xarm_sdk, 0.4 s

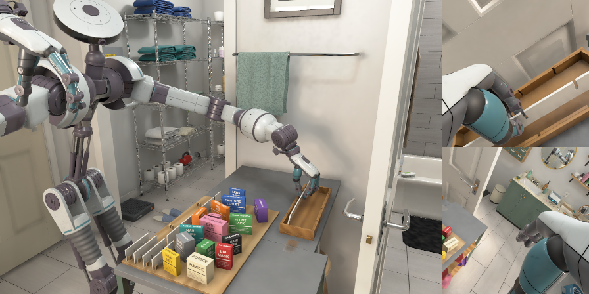R 405 -563 1390, 0 0 -100, 100 0 0, 119, tips 21 -14 152, 30 130 154, 6 130 155. L 876 203 900, -8 1 -100, -98 17 8, 0, tips 21 -47 153, 33 -67 154, 9 -66 154. Base. Camera 952 -1081 1490, -31 90 -29, 95 32 -1
right.set_servo_cartesian([404.6, -562.5, 1390.4, -180.0, -0.2, 90.0])
right.set_gripper_position(850)
right.move_thumb(21.3, -13.6, 151.9)
right.move_index(30.0, 129.6, 153.6)
right.move_middle(5.7, 130.3, 154.5)
left.set_servo_cartesian([875.5, 203.5, 899.6, 175.5, -0.2, -99.6])
left.set_gripper_position(0)
left.move_thumb(21.0, -46.7, 152.9)
left.move_index(33.1, -67.1, 154.4)
left.move_middle(8.7, -66.5, 154.2)
base.move(0.0, 0.0, 0.0)

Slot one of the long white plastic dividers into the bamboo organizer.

right.set_servo_cartesian([405.1, -563.0, 1390.1, -180.0, -0.2, 90.0])
left.set_servo_cartesian([880.6, 202.1, 893.5, 176.1, -0.1, -99.5])
left.move_thumb(21.3, -55.7, 150.0)
left.move_index(32.3, -63.1, 153.1)
left.move_middle(8.8, -62.1, 152.3)
base.move(0.1, 0.2, 0.0)
